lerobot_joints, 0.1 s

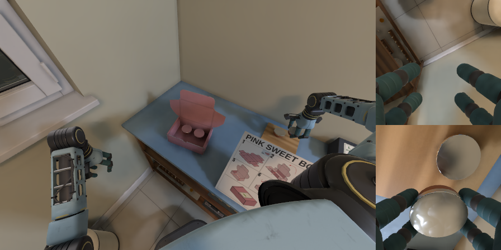R joints 87 95 -120 65 97 -56 9, 274 -720 90, -1 -15 -99, 78 -62 9, 40, tips 18 -28 131, 19 28 131, -19 29 131, -19 -27 131. L joints 23 0 -9 91 3 -114 -82, 491 185 104, 1 2 -100, 3 100 2, 37, tips 19 27 131, 19 -27 131, -19 -26 131, -19 27 131. Torso joints 799. Base. Head -26 50. Camera 122 -37 674, 57 -28 -77, -44 -90 0
{"right_j1.pos": 86.8, "right_j2.pos": 95.2, "right_j3.pos": -120.1, "right_j4.pos": 64.9, "right_j5.pos": 97.2, "right_j6.pos": -56.1, "right_j7.pos": 9.0, "right_grip.pos": 36, "right_thumb_x.pos": 18.5, "right_thumb_y.pos": -27.7, "right_thumb_z.pos": 130.7, "right_index_x.pos": 18.6, "right_index_y.pos": 28.3, "right_index_z.pos": 130.7, "right_middle_x.pos": -18.6, "right_middle_y.pos": 29.0, "right_middle_z.pos": 130.8, "right_ring_x.pos": -18.6, "right_ring_y.pos": -26.8, "right_ring_z.pos": 130.9, "left_j1.pos": 23.0, "left_j2.pos": 0.4, "left_j3.pos": -9.3, "left_j4.pos": 91.5, "left_j5.pos": 3.5, "left_j6.pos": -113.7, "left_j7.pos": -81.7, "left_grip.pos": 33, "left_thumb_x.pos": 18.5, "left_thumb_y.pos": 26.5, "left_thumb_z.pos": 130.6, "left_index_x.pos": 18.6, "left_index_y.pos": -26.5, "left_index_z.pos": 131.3, "left_middle_x.pos": -18.6, "left_middle_y.pos": -26.1, "left_middle_z.pos": 131.1, "left_ring_x.pos": -18.6, "left_ring_y.pos": 26.5, "left_ring_z.pos": 131.4, "t1.pos": 799.3, "forward.pos": 0.0, "left.pos": 0.0, "turn_left.pos": 0.0, "pan.pos": -25.8, "tilt.pos": 50.4}

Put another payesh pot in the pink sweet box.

{"right_j1.pos": 87.7, "right_j2.pos": 103.0, "right_j3.pos": -110.1, "right_j4.pos": 85.1, "right_j5.pos": 83.9, "right_j6.pos": -63.7, "right_j7.pos": 9.0, "right_grip.pos": 23, "right_thumb_x.pos": 18.3, "right_thumb_y.pos": -17.7, "right_thumb_z.pos": 128.7, "right_index_x.pos": 18.6, "right_index_y.pos": 12.0, "right_index_z.pos": 126.8, "right_middle_x.pos": -18.6, "right_middle_y.pos": 13.1, "right_middle_z.pos": 127.0, "right_ring_x.pos": -18.6, "right_ring_y.pos": -10.8, "right_ring_z.pos": 126.9, "left_j1.pos": 22.8, "left_j2.pos": 0.4, "left_j3.pos": -9.3, "left_j4.pos": 90.8, "left_j5.pos": 3.5, "left_j6.pos": -112.9, "left_j7.pos": -81.7, "left_grip.pos": 33, "left_thumb_x.pos": 18.5, "left_thumb_y.pos": 26.7, "left_thumb_z.pos": 130.4, "left_index_x.pos": 18.6, "left_index_y.pos": -26.9, "left_index_z.pos": 131.3, "left_middle_x.pos": -18.6, "left_middle_y.pos": -26.1, "left_middle_z.pos": 131.2, "left_ring_x.pos": -18.6, "left_ring_y.pos": 26.9, "left_ring_z.pos": 131.4, "t1.pos": 803.2, "forward.pos": 0.0, "left.pos": -0.1, "turn_left.pos": 0.0, "pan.pos": -25.8, "tilt.pos": 50.4}
